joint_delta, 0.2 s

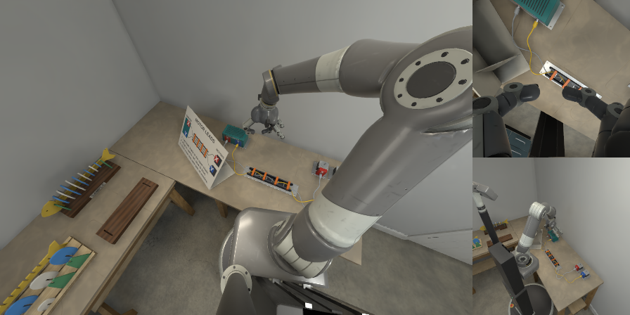R joints 33 21 55 115 -32 57 91, 524 135 1105, 6 10 -99, 24 -97 -8, 33, tips 0 -29 158, 30 124 157, 0 27 160, -30 116 165. Torso joints 839. Base. Camera 8 166 1694, 52 8 -85, 15 -99 0

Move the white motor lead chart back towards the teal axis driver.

R476502468486453562488501t500499499i500500500m500500500r500505495
